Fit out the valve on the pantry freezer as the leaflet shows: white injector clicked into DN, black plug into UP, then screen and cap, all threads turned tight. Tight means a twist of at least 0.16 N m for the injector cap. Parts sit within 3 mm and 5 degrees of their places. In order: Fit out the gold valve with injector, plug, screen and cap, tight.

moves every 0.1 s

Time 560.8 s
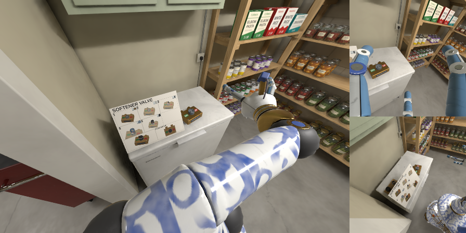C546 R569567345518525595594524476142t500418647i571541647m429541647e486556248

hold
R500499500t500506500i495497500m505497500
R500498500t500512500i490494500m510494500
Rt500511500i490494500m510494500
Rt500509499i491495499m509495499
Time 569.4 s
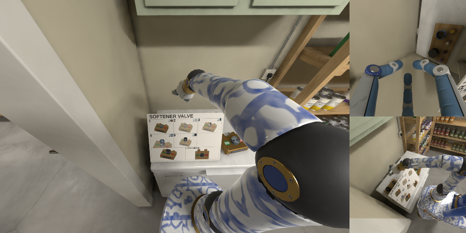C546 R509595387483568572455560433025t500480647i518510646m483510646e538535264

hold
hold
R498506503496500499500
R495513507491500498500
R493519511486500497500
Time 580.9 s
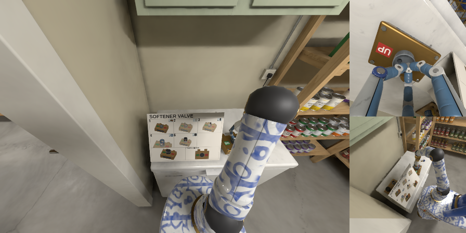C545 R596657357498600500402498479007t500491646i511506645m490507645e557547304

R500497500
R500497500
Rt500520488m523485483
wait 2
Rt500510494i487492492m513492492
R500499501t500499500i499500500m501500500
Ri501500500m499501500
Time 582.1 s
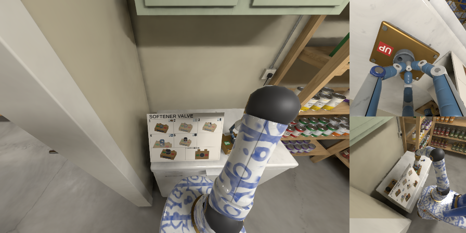C546 R596655357498600500402498478013t500488646i514508646m487508645e556547303

R499483503m495502501
R496483513500497500500i503502501
R492486525500494499500
R488492538500491499500
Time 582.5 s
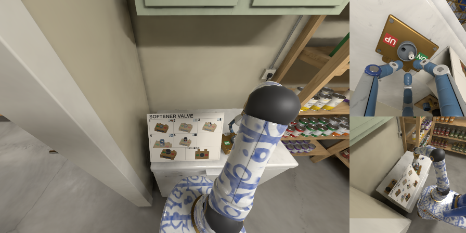C546 R594648362498600500403498474025t500480646i518511647m483510646e555546303

R484496548500489499500
R478497551500488499500
R473497549500487499500
R467496544501485499500
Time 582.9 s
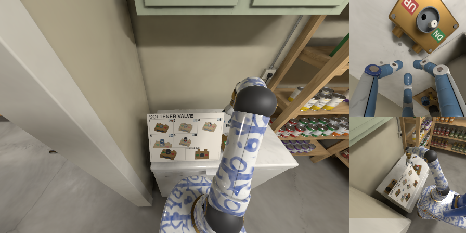C546 R585646383500600499409499458025t500480646i518511647m483510646e554554314

R461495539501484500500e486513519
R455495532501483500500
R452496525501483500500
R449496518501484500500
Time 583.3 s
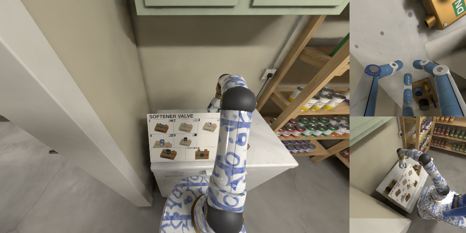C546 R566645397500600500423500437025t500480646i518511647m483510646e548558321

R447496511500485500500
R444498505500485501500
R445499500500485501500
R444500497500485500500
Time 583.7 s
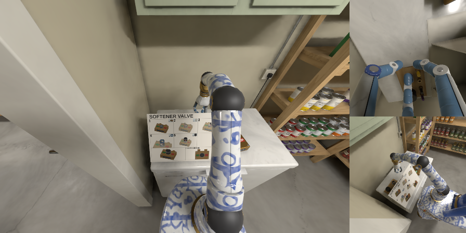C546 R542644399500600499439500421025t500480646i518511647m483510646e540558321

R444501495500486500500
R444503493500487501500
R445504491500487501500e478498496
R446505491500487500500
